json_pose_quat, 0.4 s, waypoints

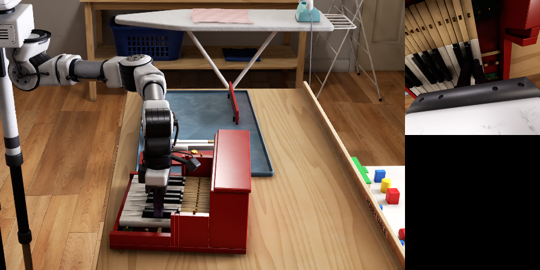R 622 -514 62, 0 0 -100, -9 -100 0, 10. Base. Camera 654 -1842 843, 5 91 -40, 100 -5 1
{"arm": {"position": [0.622, -0.514, 0.062], "rotation": [0.000, -0.999, 0.047, 0.001], "gripper": 0.010}, "base": [0.000, 0.000, 0.000]}

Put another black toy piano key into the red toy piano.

{"arm": {"position": [0.622, -0.514, 0.056], "gripper": 0.025}}
